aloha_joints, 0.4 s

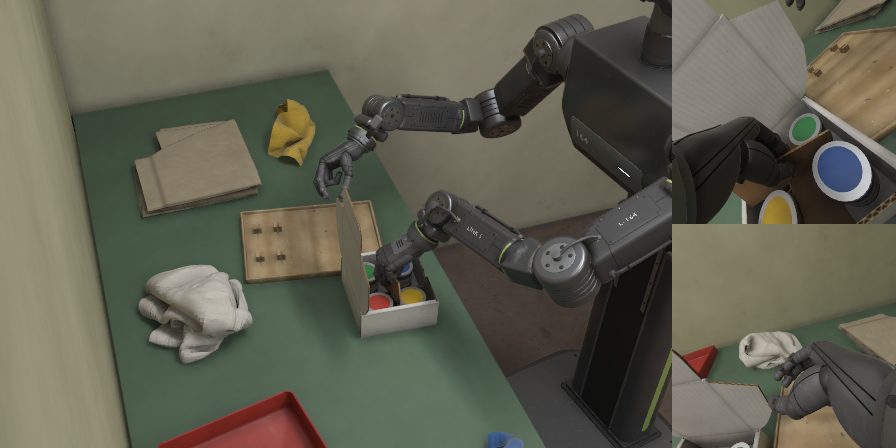R joints -5 31 15 111 53 -54 49, 515 -321 180, 39 71 -59, 85 -53 -7, 18, tips 13 24 104, 20 54 106, 5 55 106, -8 34 56, -18 32 50. L joints 60 -2 -97 80 21 -69 80, 477 -153 68, 4 -1 -100, -96 29 -4, 0, tips 12 -34 104, 18 -45 105, 3 -44 105, -9 -36 47, -18 -35 43. Torso joints 802. Base. Camera 1160 945 1371, -34 -66 -67, -89 46 0
[1.047, -0.030, -1.691, 1.390, 0.372, -1.203, 1.395, 0.00, 0.012, -0.034, 0.104, 0.018, -0.045, 0.105, 0.003, -0.044, 0.105, -0.009, -0.036, 0.047, -0.018, -0.035, 0.043, -0.081, 0.548, 0.257, 1.930, 0.924, -0.941, 0.850, 0.22, 0.013, 0.024, 0.104, 0.020, 0.054, 0.106, 0.005, 0.055, 0.106, -0.008, 0.034, 0.056, -0.018, 0.032, 0.050, 0.802, 0.000, 0.000, 0.000]

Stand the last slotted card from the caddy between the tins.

[1.039, -0.031, -1.689, 1.384, 0.366, -1.196, 1.394, 0.00, 0.014, -0.053, 0.095, 0.017, -0.035, 0.100, 0.004, -0.035, 0.100, -0.009, -0.036, 0.047, -0.018, -0.034, 0.044, -0.081, 0.548, 0.257, 1.930, 0.923, -0.942, 0.851, 0.22, 0.013, 0.024, 0.104, 0.020, 0.055, 0.106, 0.005, 0.055, 0.106, -0.008, 0.034, 0.055, -0.018, 0.033, 0.050, 0.802, 0.000, 0.000, 0.000]
